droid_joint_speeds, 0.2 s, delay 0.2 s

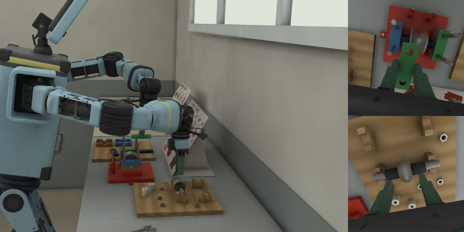R joints 94 51 -89 89 85 -85 46, 509 -327 121, 0 -1 -100, -14 -99 1, 47. L joints 114 -1 -107 77 -65 81 -117, 419 -61 188, -16 3 -99, 18 98 0, 27. Torso joints 501. Base. Camera 70 -1742 648, 27 94 -22, 96 -27 3

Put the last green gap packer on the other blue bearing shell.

[0.00, 0.00, 0.00, 0.01, 0.00, 0.00, 0.00, 0.57, -0.02, -0.07, -0.02, 0.10, -0.05, -0.09, 0.21, 0.86, 0.000, 0.000, 0.000, 0.00]
